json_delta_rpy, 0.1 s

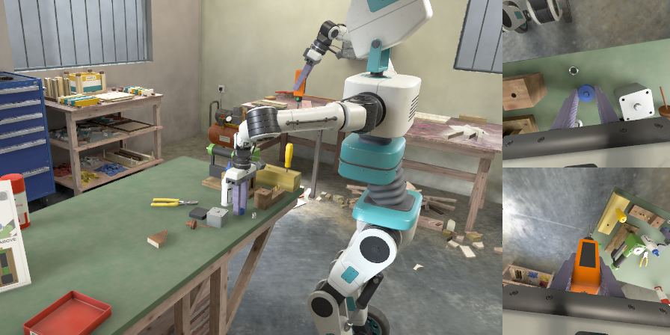R 428 -194 1166, 42 7 -91, -17 99 0, 42. L 425 269 775, 0 0 -100, 4 100 0, 35. Base. Camera -213 1430 1429, 43 -83 -35, -88 -48 5

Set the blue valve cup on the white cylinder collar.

{"right": {"grip": 0.25}, "left": {"position": {"x": 2.5, "y": -6.7, "z": 17.9}, "grip": 0.24}}
